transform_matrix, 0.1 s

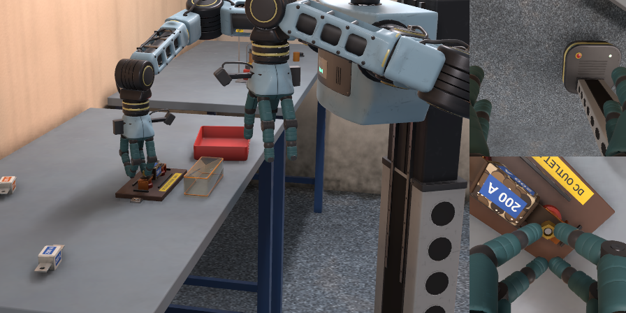R 522 -145 905, 0 0 -100, -24 97 0, 9, tips 19 -12 130, 19 13 131, -19 8 129, -19 -7 129. L 362 360 1106, 0 0 -100, 0 -100 0, 112, tips 19 66 131, 19 -66 131, -19 -66 131, -19 66 131. Base. Camera 710 1543 1466, -23 -93 -30, -97 24 0
right matrix: -0.971 -0.240 0.002 0.522 -0.240 0.971 0.000 -0.145 -0.002 -0.001 -1.000 0.905; gripper: 0.009; thumb: 0.019 -0.012 0.130; index: 0.019 0.013 0.131; middle: -0.019 0.008 0.129; ring: -0.019 -0.007 0.129
left matrix: 1.000 0.000 -0.002 0.362 0.000 -1.000 0.000 0.360 -0.002 0.000 -1.000 1.106; gripper: 0.112; thumb: 0.019 0.066 0.131; index: 0.019 -0.066 0.131; middle: -0.019 -0.066 0.131; ring: -0.019 0.066 0.131
base: 0.000 0.000 0.000

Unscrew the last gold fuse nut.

right matrix: -0.677 -0.736 0.000 0.516 -0.736 0.677 0.000 -0.136 0.000 0.000 -1.000 0.905; gripper: 0.000; thumb: 0.019 -0.003 0.127; index: 0.019 -0.002 0.124; middle: -0.019 -0.003 0.125; ring: -0.019 0.003 0.124
left matrix: 1.000 0.000 -0.001 0.362 0.000 -1.000 0.001 0.360 -0.001 -0.001 -1.000 1.106
